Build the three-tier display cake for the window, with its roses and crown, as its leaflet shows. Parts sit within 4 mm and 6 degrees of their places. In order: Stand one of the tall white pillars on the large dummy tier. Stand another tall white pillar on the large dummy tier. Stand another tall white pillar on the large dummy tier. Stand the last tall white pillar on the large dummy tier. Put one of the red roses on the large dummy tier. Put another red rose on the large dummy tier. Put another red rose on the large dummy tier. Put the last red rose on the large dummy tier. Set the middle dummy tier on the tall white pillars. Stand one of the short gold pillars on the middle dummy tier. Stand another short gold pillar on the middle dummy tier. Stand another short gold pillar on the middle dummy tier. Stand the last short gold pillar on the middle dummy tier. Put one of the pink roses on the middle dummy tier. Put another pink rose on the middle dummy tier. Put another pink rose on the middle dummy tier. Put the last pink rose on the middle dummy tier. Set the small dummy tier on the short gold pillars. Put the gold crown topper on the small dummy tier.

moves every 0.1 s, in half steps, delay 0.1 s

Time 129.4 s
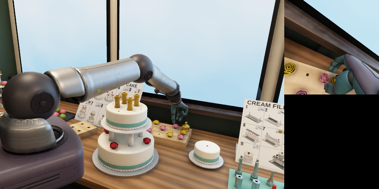C516 R553612523499600499562501578040t515520624i524574625m506574625r490540566l478539560e498526428

R499500498502500499500
R498500497
hold
hold
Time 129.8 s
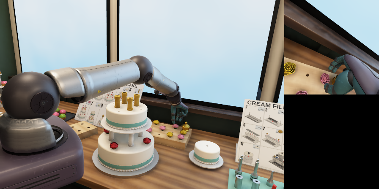C516 R553613523500600500562500578040t515520624i524574625m506574625r490540566l478539560e498527428

hold
hold
hold
R498496497
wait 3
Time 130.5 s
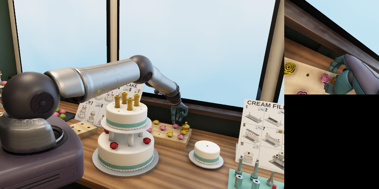C516 R553612523500600500562500578040t515520624i524574625m506574625r490540566l478539560e498527428

R498514497
R496530498
R496540498
R498536497t500506500i500495500m500494500
